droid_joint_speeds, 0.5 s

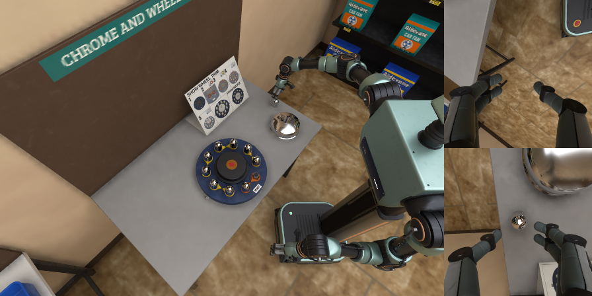R joints -17 69 62 79 -65 -77, 302 -699 105, 0 0 -100, 66 75 0, 53, tips 0 -35 145, 12 34 147, -12 34 147. L joints -12 5 127 4 -94 -12, 413 249 162, 35 0 -94, -91 25 -33, 52, tips 0 35 146, 12 -34 146, -12 -34 146. Torso joints 848. Base. Camera 666 383 1292, 0 -50 -87, -100 0 0

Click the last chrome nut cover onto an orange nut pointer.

[0.03, -0.03, -0.03, -0.03, -0.01, -0.02, 0.58, 0.000, 0.000, 0.000, 0.000, 0.000, 0.000, 0.000, 0.000, 0.000, 0.00, -0.01, 0.00, -0.01, 0.00, 0.00, 0.58, 0.000, 0.000, 0.000, 0.000, 0.000, 0.000, 0.000, 0.000, 0.000, 0.000, 0.000, 0.000, 0.000]
